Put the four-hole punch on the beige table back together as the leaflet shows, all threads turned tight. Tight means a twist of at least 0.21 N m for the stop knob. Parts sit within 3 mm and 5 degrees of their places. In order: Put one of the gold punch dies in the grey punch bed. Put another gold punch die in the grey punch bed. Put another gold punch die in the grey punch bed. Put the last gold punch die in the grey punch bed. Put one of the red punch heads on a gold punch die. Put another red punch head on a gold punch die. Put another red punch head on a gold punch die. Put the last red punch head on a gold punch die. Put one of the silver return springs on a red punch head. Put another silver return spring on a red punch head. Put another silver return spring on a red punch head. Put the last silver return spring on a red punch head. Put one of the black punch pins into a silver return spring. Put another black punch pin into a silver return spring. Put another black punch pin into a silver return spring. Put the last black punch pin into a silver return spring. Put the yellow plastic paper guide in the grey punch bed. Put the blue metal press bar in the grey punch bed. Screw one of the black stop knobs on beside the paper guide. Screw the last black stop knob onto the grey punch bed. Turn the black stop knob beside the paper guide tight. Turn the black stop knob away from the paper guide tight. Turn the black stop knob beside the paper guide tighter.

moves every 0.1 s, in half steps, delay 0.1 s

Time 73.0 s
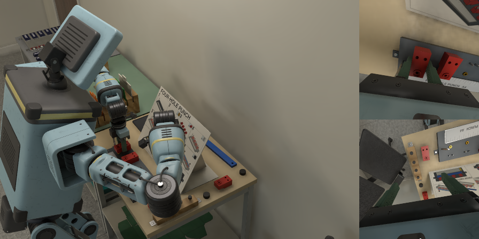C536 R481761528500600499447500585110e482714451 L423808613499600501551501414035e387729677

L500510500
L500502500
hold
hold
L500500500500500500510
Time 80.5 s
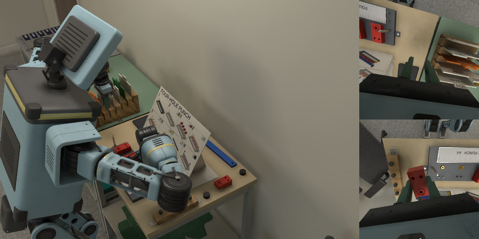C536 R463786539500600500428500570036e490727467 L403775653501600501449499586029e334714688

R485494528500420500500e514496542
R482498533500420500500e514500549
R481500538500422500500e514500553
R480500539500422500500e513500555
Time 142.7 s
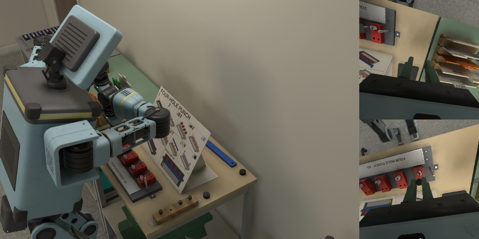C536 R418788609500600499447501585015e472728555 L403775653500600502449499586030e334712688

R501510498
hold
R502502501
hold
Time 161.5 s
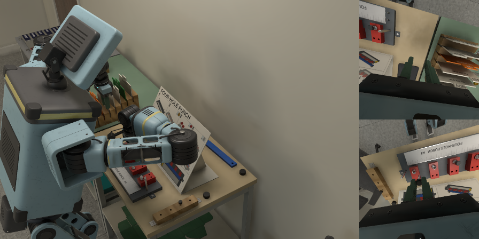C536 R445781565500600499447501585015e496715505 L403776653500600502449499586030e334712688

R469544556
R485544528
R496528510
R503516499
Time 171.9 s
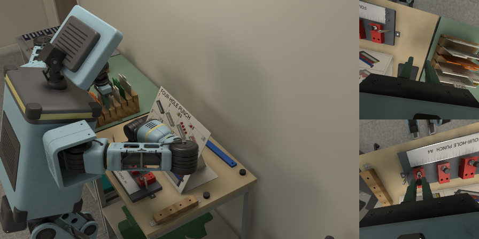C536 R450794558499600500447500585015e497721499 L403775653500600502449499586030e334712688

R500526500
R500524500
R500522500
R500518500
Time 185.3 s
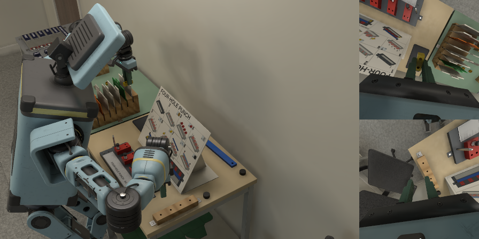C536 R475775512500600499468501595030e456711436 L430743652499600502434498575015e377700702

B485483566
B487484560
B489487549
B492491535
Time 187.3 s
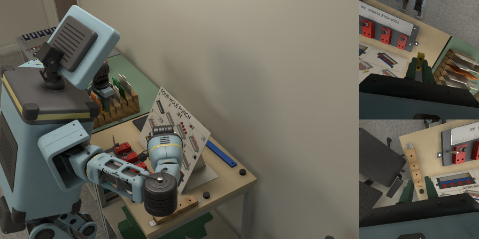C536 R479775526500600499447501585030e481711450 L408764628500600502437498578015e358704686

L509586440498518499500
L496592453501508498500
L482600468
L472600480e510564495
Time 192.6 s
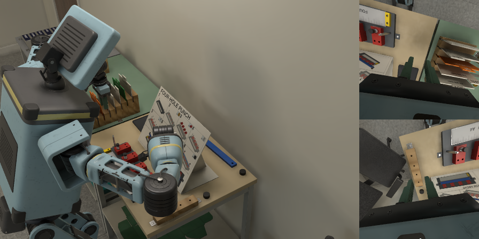C536 R479775526500600499447501585030e481711450 L401775652500600501449499586030e333711686

B538492454
B546490445
B546490445
B539492454
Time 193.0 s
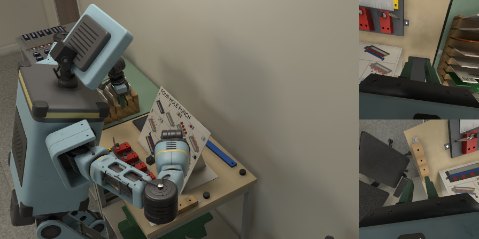C536 R487775519500600499455501589030e482711442 L422775652500600501458499591030e363711695

B525495469
hold
hold
hold
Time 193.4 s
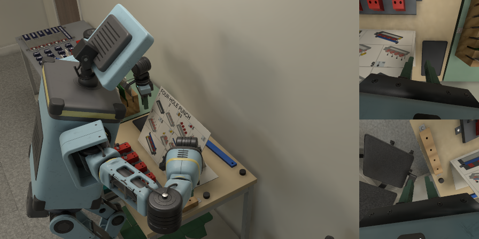C536 R499776510499600499466500594030e483711435 L450775650500600501469499595030e390711698

hold
hold
hold
hold
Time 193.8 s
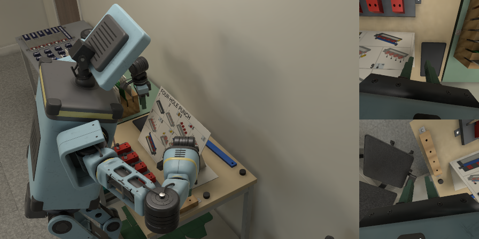C536 R497775510500600499466501594030e483711435 L448775650500600501469499595030e388711698

hold
hold
hold
R501496513497506501506
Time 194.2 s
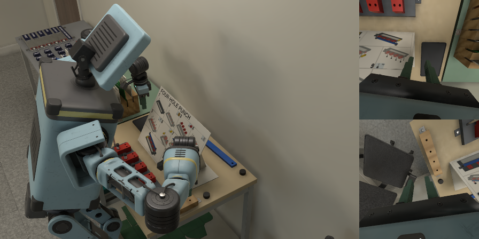C536 R497775510500600499466501594030e483711435 L448775650500600501469499595030e388711698

R499488528495514504500
R500478552490524508500
R503470575485534512500
R502464591483542515500
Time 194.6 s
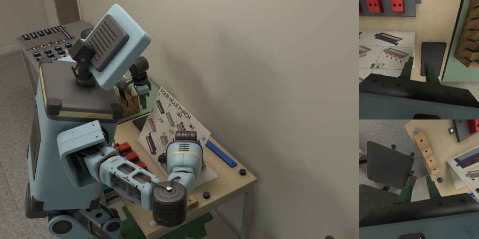C536 R498773516497600495476504597036e489710443 L448775650500600501469499595030e388711698

R501460600484548518500e562470619
R500458602485548521500
R499458603485548521500
R498458605487548520500
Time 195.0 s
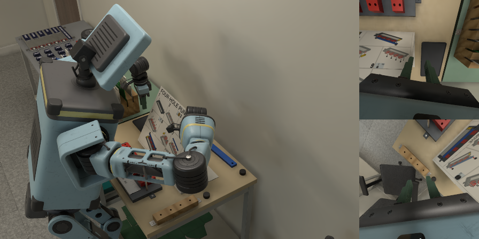C536 R498766534483598487504513599036e503704467 L448775650500600501469499595030e388711698

R499460603491548522500
R501458604492548524500e509490591
R501458607494548525500e504490588
R500456609497548524500
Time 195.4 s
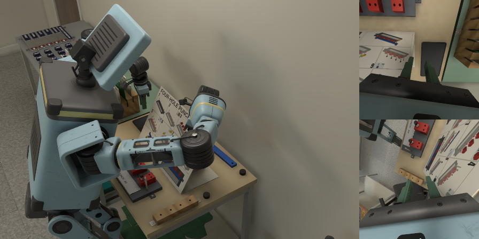C536 R498755560460591489539528588036e508702489 L448775650500600501469499595030e388711698

R500460609498548525500
R502454610500548526500
R504458611500550526500
R504462606505554527500
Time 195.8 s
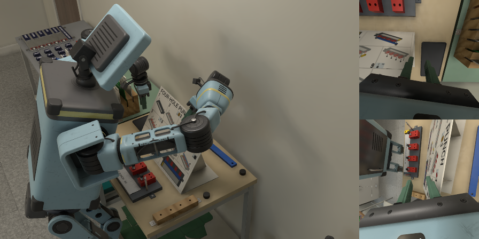C536 R499746584442581505561539569036e508702507 L448775650500600501469499595030e388711698

R506472600508556529500e494512532
R506504584506540520500
R505536564504520509500
R502546539
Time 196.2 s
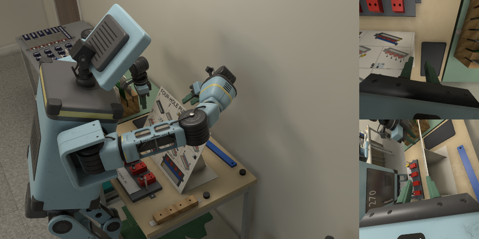C536 R500741605434569530573550546036e506705518 L448775650500600501469499595030e388711698

R502534515
R502518501501502498500
hold
hold
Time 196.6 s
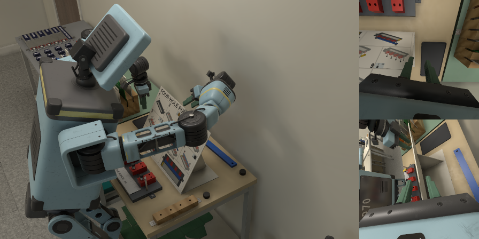C536 R500748610434568533574551544036e505710521 L448775650500600501469499595030e388711698

hold
hold
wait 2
R494510501
R485520505500498500500
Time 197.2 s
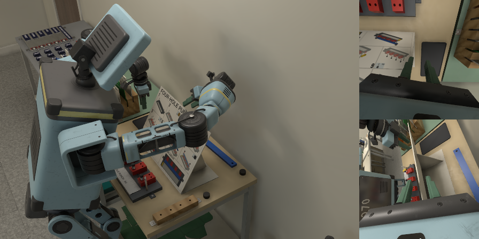C536 R500748610435568533575550543036e505710521 L448775650500600501469499595030e388711698

R474530507
R469532511
R472530511
R480520509
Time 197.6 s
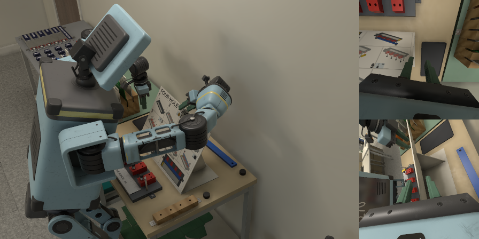C536 R495755612434568532574551544036e505713521 L448775650500600501469499595030e388711698

R490510505
hold
hold
R500500500500500500464
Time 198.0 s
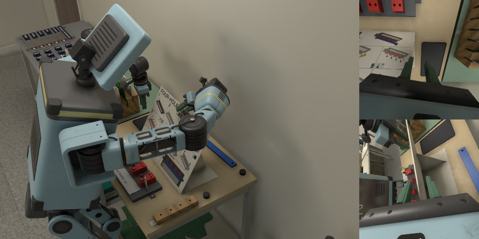C536 R493757613434568532574550544036e505714522 L448775650500600501469499595030e388711698

hold
hold
hold
hold
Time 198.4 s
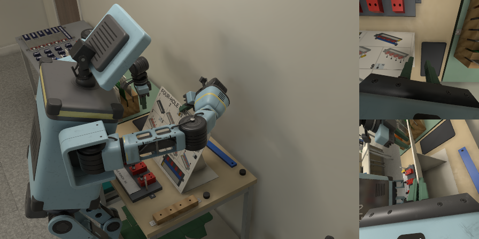C536 R493757613434568532574550544003e505714522 L448775650500600501469499595030e388711698

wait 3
R502492501
R502480501
R500462500e500474500
R499450497
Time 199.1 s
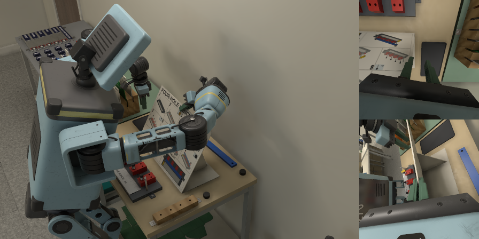C536 R493755613435568532574550544003e505713522 L448775650500600501469499595030e388711698

R505446489
R512452477 L503500499500500500515
R527470458 L512504496500506500500
R539486442 L525508490500514500500
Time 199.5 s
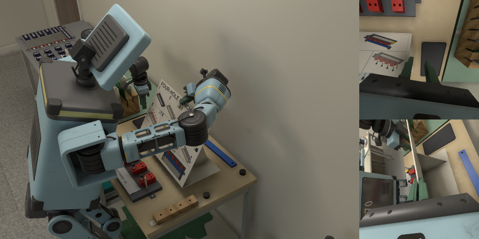C536 R494745611435569532575550544003e506707519 L448775650500600501469499595035e388711698

R548496426e513496442 L551514482500524500500
R552500421e510496438 L573518475500534500500
R553500420 L587524470499542502500
R551500419 L596526468499546502500
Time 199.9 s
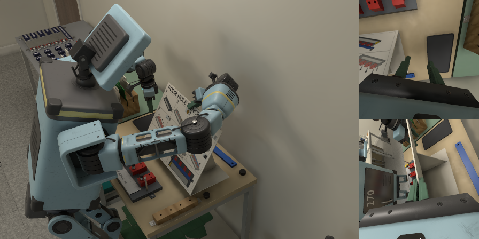C536 R504743596435568533575550544003e508706507 L458778647500600501485499599045e401711697

R551498419 L601526467500546500500
R551500419 L600526468501548498500e596506456
R551498419 L598526467498548499500e589506452
R551498419 L601526467498548499500
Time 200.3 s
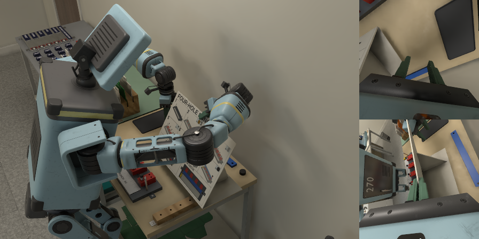C536 R514743578435568532574550544003e509707495 L479784639499600501520499598045e423713689

R550502420 L598528467500548500500
R551498423e497498467 L600526468501548498500
R544498433e496494476 L600526468499548497500
R534498446 L598528467499548497500
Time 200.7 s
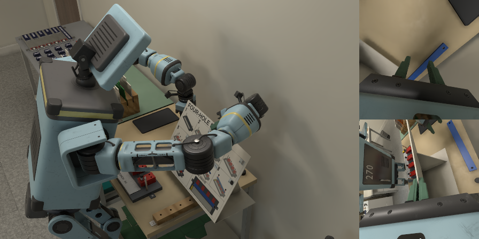C536 R525743561434568532574550544003e508708487 L501789632498600501554500584045e441716676

R523498463 L596528471501550498500
R514502478 L585536473501548498500
R506500490 L561552482501530498500
L536566492501512498500
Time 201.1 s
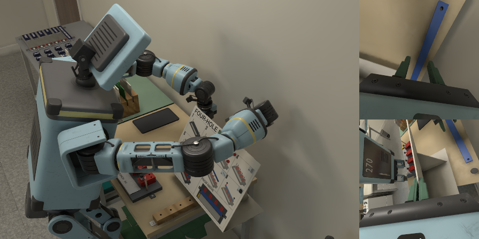C536 R531743552435568532574550544003e508708484 L521796625498600502580501559045e454723657

L514558500e510530469
L506538501e504516486
L502518501e500506496
hold
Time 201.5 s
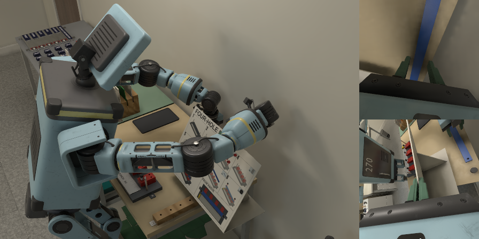C536 R531743551435568532574550544003e508708484 L526807623499600502584500555045e458729649

hold
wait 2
L499500502
hold
hold
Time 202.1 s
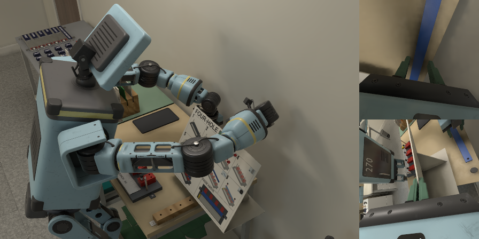C536 R531743551435568533574550544003e508708484 L526808623499600502584500555045e458730649

hold
L500508500
L500518500
L500530500
L500538500500498500500
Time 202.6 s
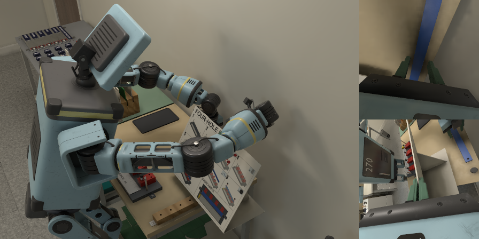C536 R531743551435568532574550544003e508708484 L526810624499600502583500555045e458731648

L498534499
L500522500
L500512500
hold
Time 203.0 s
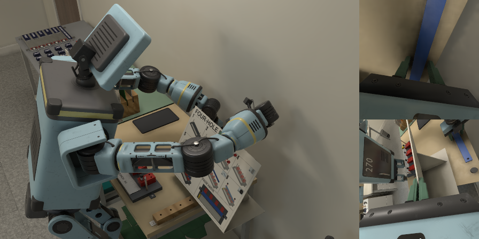C536 R531743551435568532574550544003e508708484 L526817623499600502583500556045e458735646

hold
L500500500500500500460
L500500500500500500460
L500500500500500500460
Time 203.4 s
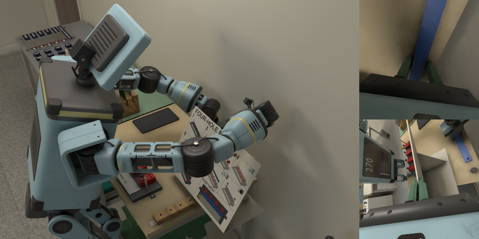C536 R531743551435568532574550544003e508708484 L526817624499600502583500556032e458735646

hold
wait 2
L500486500
L500468500
L502438501
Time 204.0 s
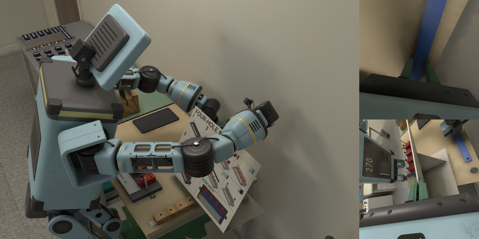C536 R531744552435568532574550544003e508708484 L526816623499600502583500556029e457735646

L500412500e499448528
R498498499 L500394500e499436528
L498388499e497436524
L498386499499502502500e496440518
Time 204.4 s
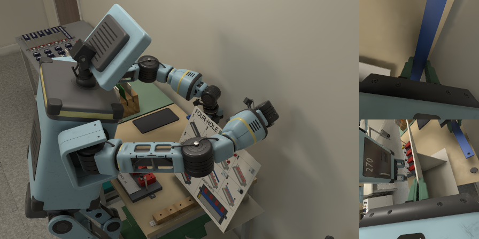C536 R531743551435568532574550544003e508708484 L526800624499600503583499556029e457725651

L500386500e494442513
L500388500e495442508
L500386500e495440504
L498388499e494444501
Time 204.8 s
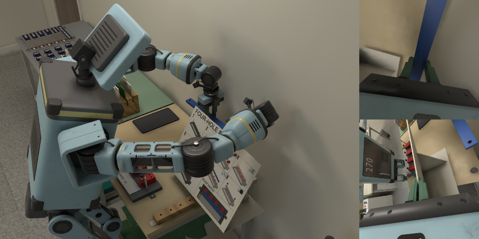C536 R531743551435568533574550544003e508708484 L526775624498600502583500555029e456712655

L494388494e494446499
L482392487500502500500e489444503
L468398475e484444507
L449414461500506500500e480452513
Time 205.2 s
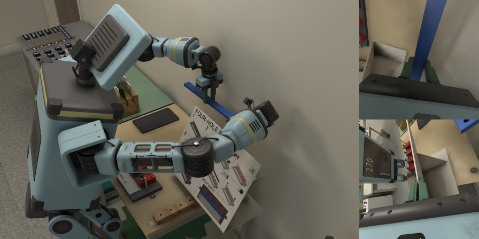C536 R531743551435568532574550544003e508708484 L523749622499600502583500555029e455700655

L436424448498510499500e477458518
L425442443499512502500e477466518
R499498502 L421450438499512502500e481466512
R495496508 L420452436500510500500
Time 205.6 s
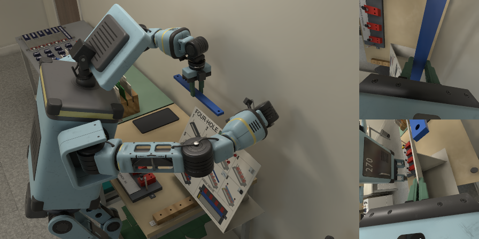C536 R531743551435568532574550544003e508708484 L509734611499600502587500549029e450691658

R487498518 L418452435500510500500
R477498533 L417452436499510502500
R466498550 L419454437499510502500e492468490
R456498567e497494517 L420454436499510502500e492462483
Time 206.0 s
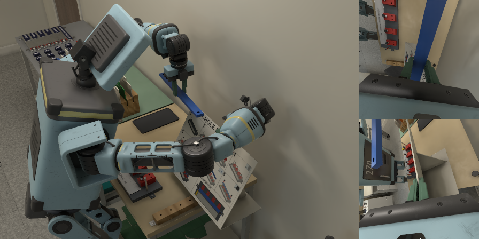C536 R528743557435568533574550544003e508708485 L491724597499600502590500543029e447684659

R450498580e503496533 L418454435499512502500e495458478
R446504582e504504543 L417466434499514502500e499470476
R447492585e502494546 L418474435500514500500e502468475
R445498584 L431520445e508492479
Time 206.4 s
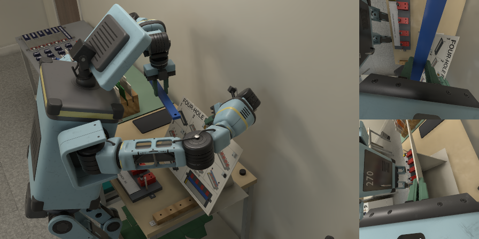C536 R517743574435568533575550544003e509707491 L474716584499600502594500535029e446676655

R445502584 L450566459499504502500e516516489
R447498585 L474594477e522536499
R447498585 L492604490499500502500e523546505
R447498585 L499602497e522546502
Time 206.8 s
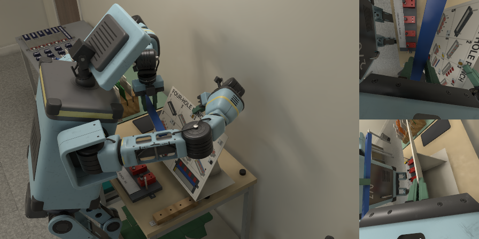C536 R506743592435568533574550544003e508706503 L465731577499600502595500532029e449678652

R447498580 L501592498
R454502570 L498562499
R462512557 L498538499
R475530536 L500516500
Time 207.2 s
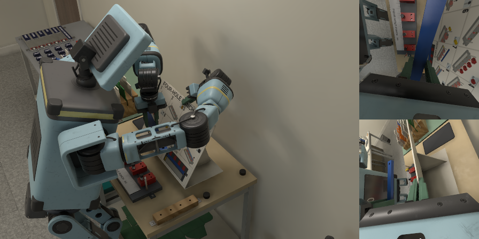C536 R496744608435569532575550544003e506707517 L465747577499600502595501532029e453687652

R487546518 L501504498
R497548505e497520508
R500540500
R501526498
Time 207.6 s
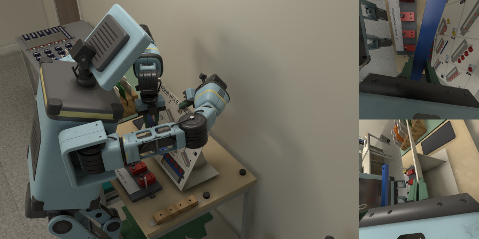C536 R493752613435568533574550544003e505711521 L465750577499600502595501532029e453688652

R501520498
R500508500
R498502499500500500533
hold
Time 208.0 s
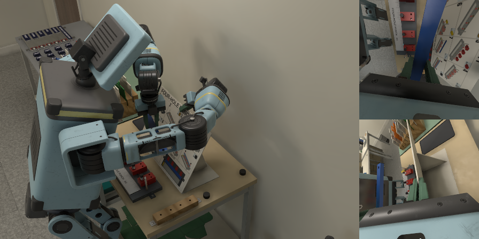C536 R493757613435568533574550544003e505713522 L465750577499600502595501532029e453688652

hold
hold
hold
hold
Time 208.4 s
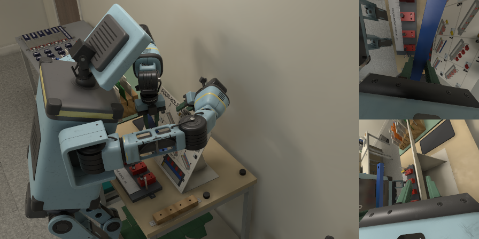C536 R493757613435568533575550544036e505714521 L465750577499600502595501532029e453688652

R500500500
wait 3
R500498500
R507494497
R513484494
R525474487
R531466484
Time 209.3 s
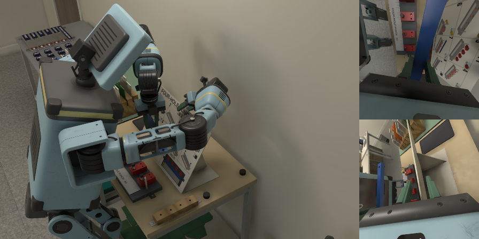C536 R494756612435568533574550544036e505713521 L465750577499600502595501532029e453688652

R528470485
R518478490500498500494
R509478494499494497500
R501470491497490493500
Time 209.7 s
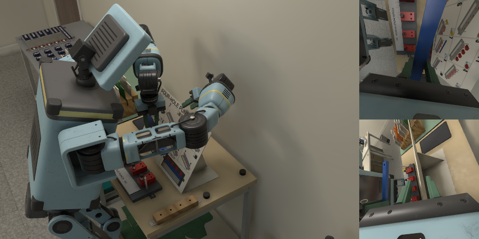C536 R499750609435568533574550544036e505710520 L465750577499600502595501532029e453688652

R497460470496478488500
R497460444496466483500e499454490
R497486418495456478500
R498518402495448473500
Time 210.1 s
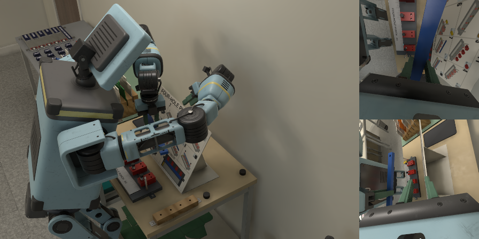C536 R500742603436574521570545555030e505703520 L465750577499600502595501532029e453688652

R498538395498448473500 L500498500
R498544390500452474500
R498542390502456478500e510494416
R500542391504456479500e505492416
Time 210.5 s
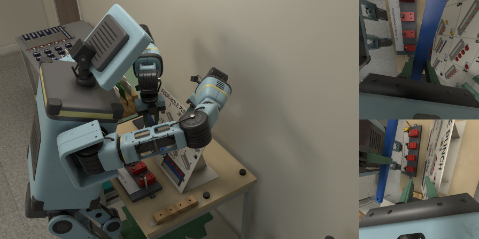C536 R499748581449586498554534577030e507701507 L465750577499600502595501532029e453688652

R499542393505456477500
R499544393507458478500
R499540396508458479500
R499542396508456479500
